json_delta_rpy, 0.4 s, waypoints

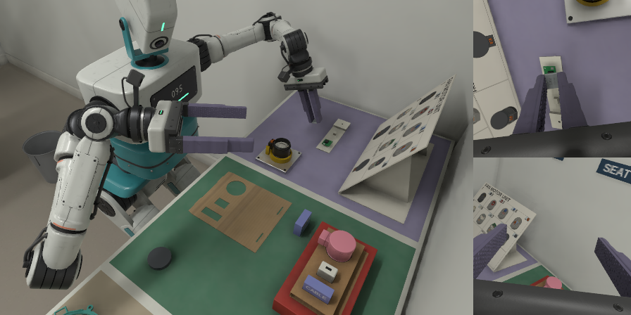R 444 -173 1166, 85 52 -7, 52 -83 19, 128. L 481 279 918, 39 4 -92, -92 12 -38, 17. Base. Camera 660 -604 1531, -35 65 -68, 88 48 1

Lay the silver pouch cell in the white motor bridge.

{"right": {"position": {"x": 0.2, "y": -0.1, "z": -0.2}}, "left": {"position": {"x": -50.3, "y": -88.8, "z": -4.3}, "rotation": {"roll": -3.9, "pitch": 9.0, "yaw": -1.0}, "grip": 0.09}, "base": {"forward": -0.1, "left": 0.1, "turn_left": 0.0}}
